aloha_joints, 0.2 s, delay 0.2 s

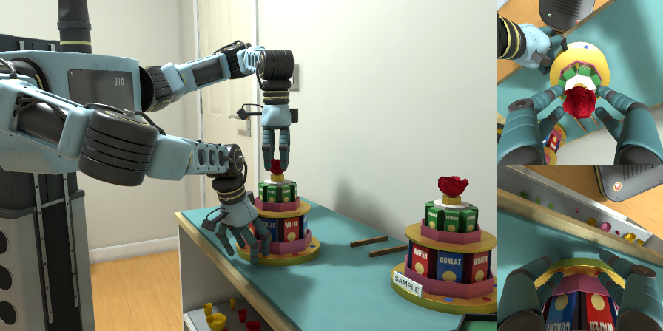R joints 75 8 -101 96 66 -63 -64, 383 112 40, 11 27 -96, -92 39 0, 54, tips 19 -35 131, 19 35 131, -19 35 131, -19 -35 131. L joints 119 55 -114 116 -75 83 160, 424 207 225, 1 0 -100, -22 98 0, 46, tips 18 31 131, 19 -31 131, -19 -31 131, -19 31 131. Torso joints 667. Base. Camera 724 -736 398, -36 92 -18, 93 36 -2
[2.084, 0.957, -1.986, 2.027, -1.312, 1.454, 2.787, 0.41, 0.018, 0.031, 0.131, 0.019, -0.031, 0.131, -0.019, -0.031, 0.131, -0.019, 0.031, 0.131, 1.303, 0.139, -1.762, 1.672, 1.145, -1.104, -1.114, 0.48, 0.019, -0.035, 0.131, 0.019, 0.035, 0.131, -0.019, 0.035, 0.131, -0.019, -0.035, 0.131, 0.667, 0.000, 0.000, 0.000]

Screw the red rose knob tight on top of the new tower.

[2.085, 0.955, -1.990, 2.025, -1.311, 1.452, 2.935, 0.23, 0.018, 0.020, 0.131, 0.019, -0.021, 0.131, -0.019, -0.020, 0.131, -0.019, 0.020, 0.131, 1.301, 0.137, -1.763, 1.666, 1.148, -1.104, -1.117, 0.49, 0.019, -0.036, 0.131, 0.019, 0.035, 0.131, -0.019, 0.036, 0.132, -0.019, -0.036, 0.132, 0.667, 0.000, 0.000, 0.000]
